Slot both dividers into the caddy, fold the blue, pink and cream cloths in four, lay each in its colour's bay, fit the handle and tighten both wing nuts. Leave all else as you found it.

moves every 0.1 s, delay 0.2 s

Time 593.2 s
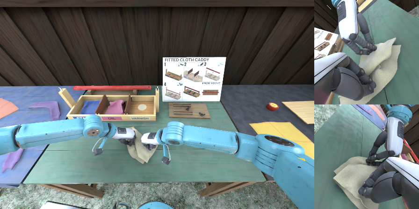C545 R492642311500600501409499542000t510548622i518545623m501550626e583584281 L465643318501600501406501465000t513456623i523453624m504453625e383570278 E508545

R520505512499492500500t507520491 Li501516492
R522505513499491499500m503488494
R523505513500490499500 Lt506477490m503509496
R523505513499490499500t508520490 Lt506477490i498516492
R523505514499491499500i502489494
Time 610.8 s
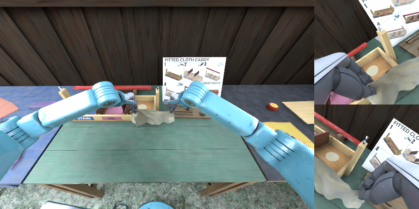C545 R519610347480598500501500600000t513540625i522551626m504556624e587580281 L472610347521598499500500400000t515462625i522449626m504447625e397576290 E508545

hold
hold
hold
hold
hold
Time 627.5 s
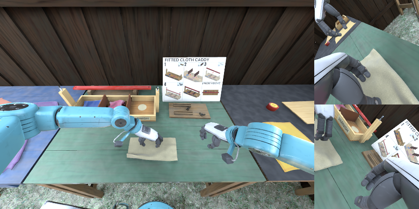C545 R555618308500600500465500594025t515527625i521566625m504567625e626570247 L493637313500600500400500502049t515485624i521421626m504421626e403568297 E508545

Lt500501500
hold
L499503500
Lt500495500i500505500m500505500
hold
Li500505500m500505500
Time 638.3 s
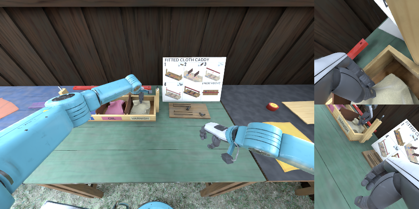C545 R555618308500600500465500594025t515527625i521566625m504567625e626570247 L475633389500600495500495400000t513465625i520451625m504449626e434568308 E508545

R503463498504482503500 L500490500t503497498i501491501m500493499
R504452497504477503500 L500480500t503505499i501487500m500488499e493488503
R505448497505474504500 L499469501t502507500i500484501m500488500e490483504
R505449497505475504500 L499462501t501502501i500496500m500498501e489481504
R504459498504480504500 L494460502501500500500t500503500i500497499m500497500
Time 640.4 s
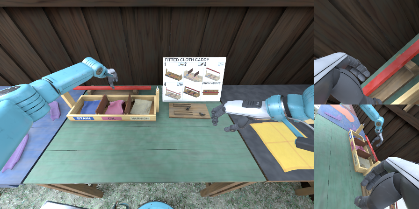C545 R557586306489599509422486561025t515527625i521566625m504567625e633553239 L432608403500599514501514401054t515488625i521419625m504419625e408558304 E508545

L494500497500499500500 B501501494
L492500495500498500500 B501502492
L490500494500498500500 B501503490
L487500492500498500500 B501504488
L486500491500497500500 B501504486
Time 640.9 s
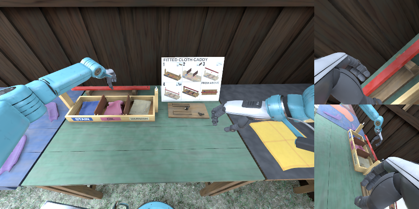C545 R557586307489599509422486561025t515527625i521566625m504567625e633553239 L430608402500599514502514401054t515488625i521419625m504419625e406558303 E508545

L484500490500496500500 B501504484
L482500489500496500500 B501505483
L481500488500496500500 B501506481
L480500486500496500500 B501506480
L479500485500496500500 B501506479
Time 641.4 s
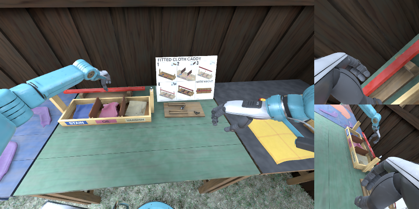C545 R557586306489599509422486561025t515527625i521566625m504567625e633553239 L421608397499599514508514401054t515488625i521419625m504419625e398558298 E508545

L479500485499496500500 B501506478
L479500484499496500500 B502506477
R500500500 L479500483500495500500e483494484 B502507477
L478500483500495500500 B501507477
L479500482500496499500 B501507477
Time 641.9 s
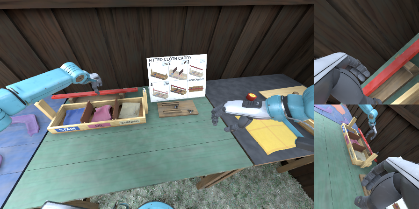C545 R557586307489599509422486561025t515527625i521566625m504567625e633553239 L410608389497599514515514402054t515488625i521419625m504419625e389557290 E508545

L480500482500496499500 B501506478
L481500483500495500500 B502506479
L482500483499495500500 B502506479
L483500484499496500500 B501506480
L484500484500497500500 B501505481
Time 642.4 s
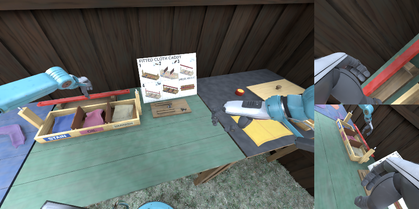C545 R558586307489599509422486561025t515527625i521566625m504567625e633553239 L399609380497599514524514404054t515488625i521419625m504419625e381555281 E508545

L485500484500497500500 B501505483
L487500487500497500500 B501505484
L488501489500497500500 B501504486
L490501489500497500500 B501503488
L493500491 B501503490
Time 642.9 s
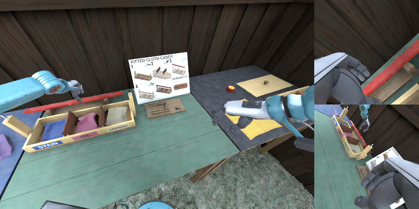C545 R557586307489599509422486561025t515527625i521566625m504567625e633553239 L392608372496599514530514406054t515488625i521419625m504419625e375553274 E508545

L494499493499498500500 B500502492
L496500495 B500501495
L498500497 B500501497
hold
hold
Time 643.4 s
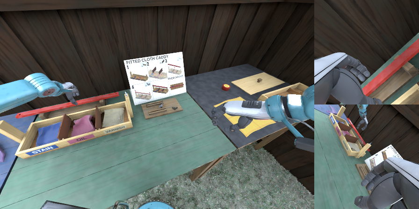C545 R558586307489599509422486561025t515527625i521566625m504567625e633553239 L387609367495599513534514407054t515488625i521419625m504419625e373552270 E508545

hold
hold
E504500
E523500
E553500
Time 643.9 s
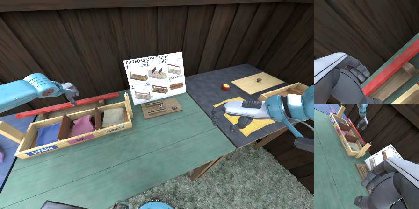C545 R558586307489599509422486561025t515527625i521566625m504567625e633553239 L387609367495599513534514407054t515488625i521419625m504419625e373552270 E508545

E586500
E609500
E617500
E606500
E579500
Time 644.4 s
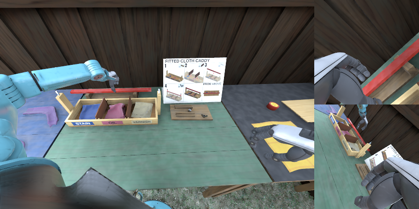C545 R579586285492599512445486582025t515527625i521566625m504567625e629553198 L435609395500599514503514401054t515488625i521419625m504419625e392552307 E526545

hold
hold
hold
hold
hold
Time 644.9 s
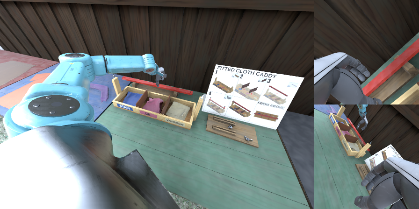C545 R594586250498599514482486597025t515527625i521566625m504567625e606553149 L506609408505599513464514408054t515488625i521419625m504419625e431552344 E549545

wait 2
L498502509
L496505520
L495508534
L493511545
L489515547
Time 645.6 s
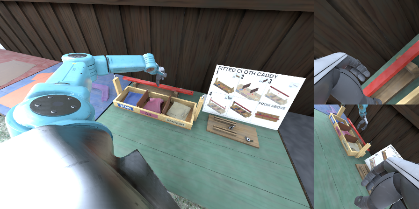C545 R594586250498599514482486597025t515527625i521566625m504567625e606553149 L506610412505599512464513408054t515488625i521419625m504419625e433552345 E549545

L486518541
L485518524
L487516509501499500500
L491510502
hold
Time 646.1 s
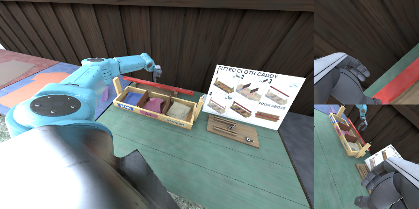C545 R594586249498599514482486597025t515527625i521566625m504567625e606553149 L500618432505599512464513408054t515488625i521419625m504418625e445558347 E549545

hold
hold
L500507500
L500514500
L500519499
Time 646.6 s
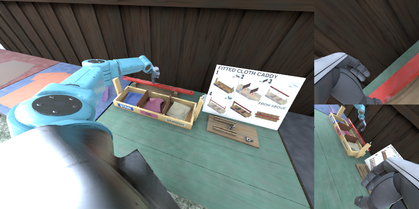C545 R594586250498599514482486597025t515527625i521566625m504567625e606553149 L498620432505599513464514408054t515488625i521419625m504418625e445559347 E549545

L500521500
L500519500
L500515500
L499508500
hold
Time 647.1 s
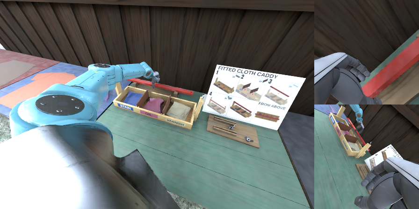C545 R594586249498599514482486597025t515527625i521566625m504567625e606553149 L498630432505599513464513408054t515488625i521419625m504418625e448563347 E549545

hold
Lt500495500i500503500m500503500
Lt500493500i500505500m500505500
Li500505500m500505500
Lt500495500i500505500m500505500
Lt500496500i500504500m500505500
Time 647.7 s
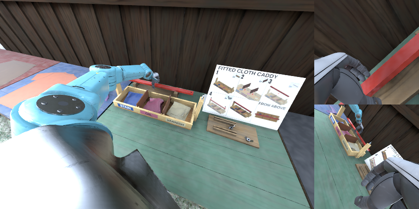C545 R594586250498599514482486597025t515527625i521566625m504567625e606553149 L498632432505599513464513408048t515484625i521421625m504421625e449564347 E549545

Lt500496500i500505500m500505500
Lt500496500i500504500m500505500
Lt500495500i500504500m500505500
Lt500495500i500504500m500505500
Lt500495500i500504500m499500500
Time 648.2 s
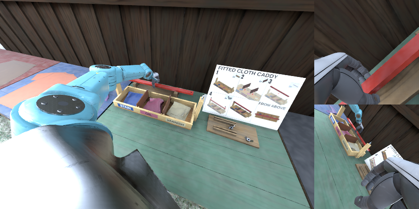C545 R594586249498599514482486597025t515527625i521566625m504567625e606553149 L498631432505599513464514408035t515478625i521428625m504428625e449564347 E549545

Lt500498499i499500500m500501500
Lt501489497i500505499m500504499
Lt501480494i500512497m501508498
Lt502474491i500516495m501510496
hold
Lt502474491i499516495m500510496
Lm500510497
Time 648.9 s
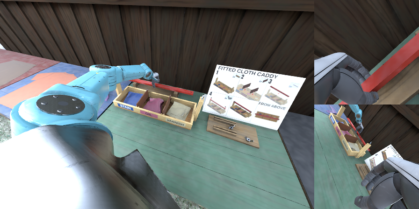C545 R594586249498599514482486597025t515527625i521566625m504567625e606553149 L498632432505599513464513408027t516473624i521432625m505431625e449564347 E549545

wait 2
L501491500
L501482499
L500474498
L499469495
L500463490e479481498
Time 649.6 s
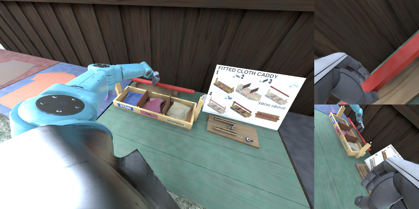C545 R594586249498599514482486597025t515527625i521566625m504567625e606553149 L498628432505599513464513408026t515473624i521432625m504432625e447562347 E549545

L499461484e476479497
L499460481e477481496
L499460480e479484495
L500461479e480485494
L500462477499501500500
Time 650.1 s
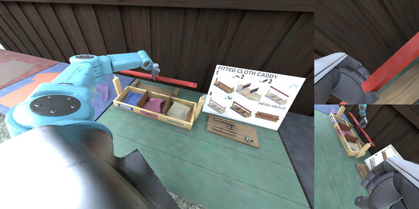C545 R594586250498599514482486597025t515527625i521566625m504567625e606553149 L498609426505599513464514408026t515473624i521432625m504432625e436553346 E549545

L499466472
L499471468
L499480464
L500488462
L499495461
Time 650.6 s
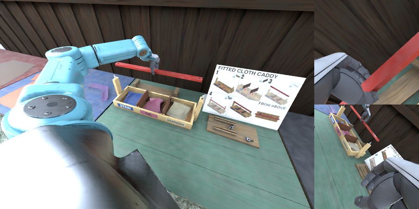C545 R594586249498599514482486597025t515527625i521566625m504567625e606553149 L497591412505599513464514408026t515473624i521432625m504432625e425546342 E549545

L499500460
L499503462
L499504466
L500507477
L500510488
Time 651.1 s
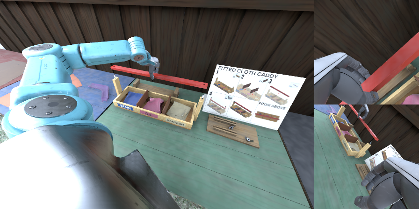C545 R594586249498599514482486597025t515527625i521566625m504567625e606553149 L497588392505599513464514408026t515473624i521432625m504432625e417542336 E549545

L500507496
hold
L500500499
hold
L500500500
L500501501
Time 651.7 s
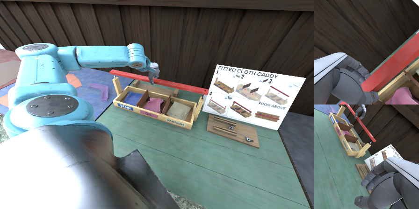C545 R594586249498599514482486597025t515527625i521566625m504567625e606553149 L496591385505599512464513408026t515473624i521432625m504432625e415542335 E549545

L500503501499500501500
L500504500
L500504500
L500505500
L500506500
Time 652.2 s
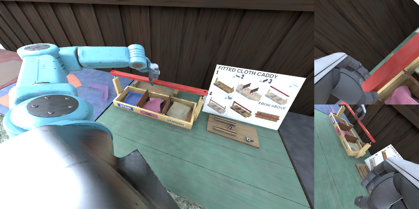C545 R594586249498599514482486597025t515527625i521566625m504567625e606553149 L496592385504599511464512408026t515473624i521432625m504432625e415542335 E549545

L500506500
L500505500
hold
hold
hold
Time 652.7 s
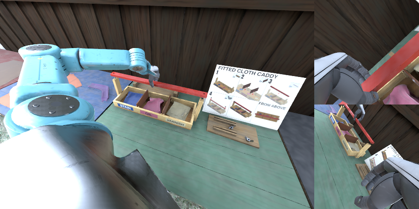C545 R594586249498599514482486597025t515527625i521566625m504567625e606553149 L496596385504599511464512408026t515473624i521432625m504432625e415542335 E549545

L500503500
L500507500
L500510500499500501500
L500511500
L501510500
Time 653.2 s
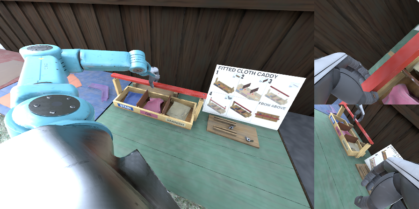C545 R594586249498599514482486597025t515527625i521566625m504567625e606553149 L496598385504599511464512408026t515473624i521432625m504432625e416543335 E549545

L501508500
hold
hold
hold
R506504505500505500500 L499502500t501487497i500508498m500505498
R512509511499511501500 L499500500t500499500i500500501m500501500
